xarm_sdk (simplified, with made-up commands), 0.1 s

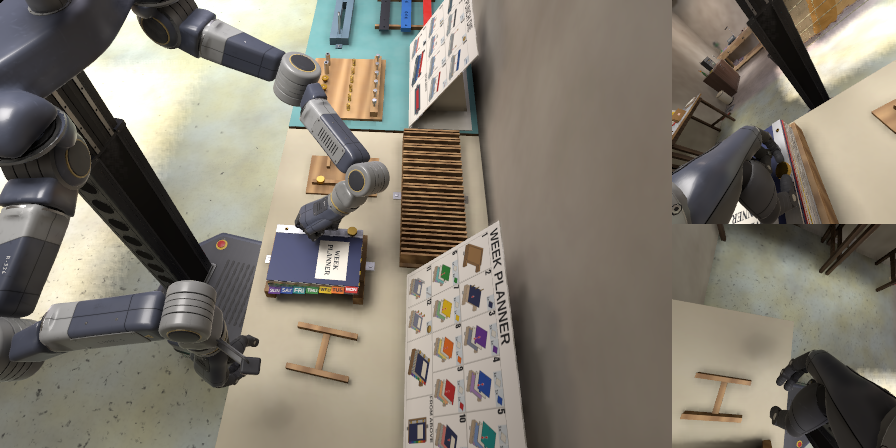R 444 -365 186, 20 54 -82, -28 -77 -57, 29, tips 14 25 124, 23 68 126, 7 69 125, -10 40 66, -22 39 59. L 466 -23 88, 1 1 -100, 95 31 1, 9, tips 18 -30 106, 18 -64 108, 7 -45 63, -10 -42 56, -22 -42 51. Base. Camera 694 -528 956, -19 52 -84, 96 28 -5
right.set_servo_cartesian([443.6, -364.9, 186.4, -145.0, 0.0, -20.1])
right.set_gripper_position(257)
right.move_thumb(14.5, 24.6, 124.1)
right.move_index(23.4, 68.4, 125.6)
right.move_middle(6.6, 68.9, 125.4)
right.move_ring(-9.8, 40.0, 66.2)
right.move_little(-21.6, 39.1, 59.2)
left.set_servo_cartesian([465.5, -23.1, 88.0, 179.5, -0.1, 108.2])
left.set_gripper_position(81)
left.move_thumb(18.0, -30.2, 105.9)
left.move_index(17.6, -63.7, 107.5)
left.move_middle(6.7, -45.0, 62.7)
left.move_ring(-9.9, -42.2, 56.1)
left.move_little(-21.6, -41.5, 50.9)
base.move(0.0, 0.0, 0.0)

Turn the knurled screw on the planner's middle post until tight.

right.set_servo_cartesian([443.8, -365.0, 186.2, -145.0, 0.1, -20.1])
right.set_gripper_position(255)
right.move_thumb(14.6, 24.6, 124.2)
right.move_ring(-9.9, 40.0, 65.6)
right.move_little(-21.4, 39.0, 59.2)
left.set_servo_cartesian([465.0, -24.1, 86.2, 179.6, -0.2, 81.7])
left.set_gripper_position(0)
left.move_thumb(18.1, -41.2, 100.9)
left.move_index(19.6, -51.7, 101.6)
left.move_ring(-10.0, -42.5, 55.9)
left.move_little(-21.3, -41.5, 50.8)
base.move(0.1, -0.1, 0.0)
